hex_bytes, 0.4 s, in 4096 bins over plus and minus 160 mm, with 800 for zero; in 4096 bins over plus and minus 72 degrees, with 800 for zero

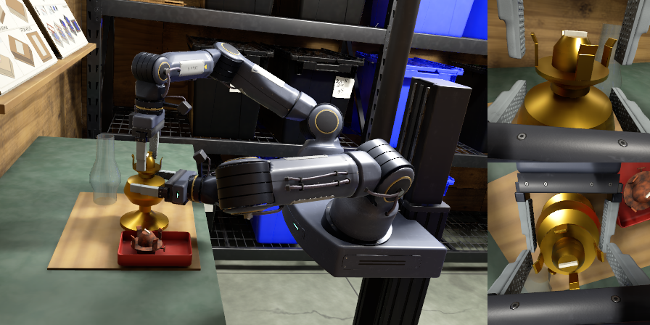R -198 381 1072, 0 100 0, -10 0 -99, 88. L -203 438 1073, -98 3 20, 20 0 98, 99. Camera 561, 3 32 95, 99 -11 0

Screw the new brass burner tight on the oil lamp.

8037FB80B8097FE37D905800800800800800800307
